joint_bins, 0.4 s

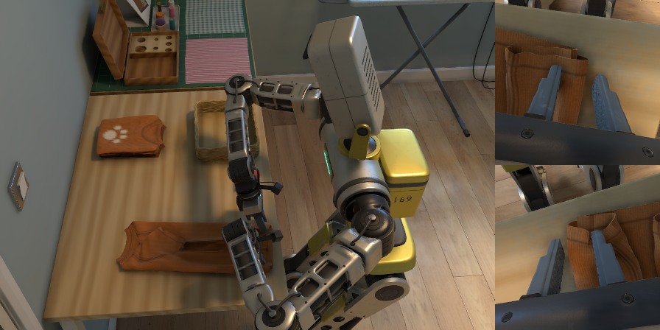R joints 81 32 -100 120 -87 73 -91, 265 -46 20, -30 16 -94, 7 99 14, 30. L joints 79 42 -97 120 -85 79 -109, 284 108 19, -32 -11 -94, 7 99 -14, 34. Torso joints 378. Base. Camera 381 918 1271, -5 -69 -72, -100 7 0

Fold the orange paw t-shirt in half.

127 128 127 128 127 127 128 70 126 128 127 128 126 127 128 78 128 128 128 128
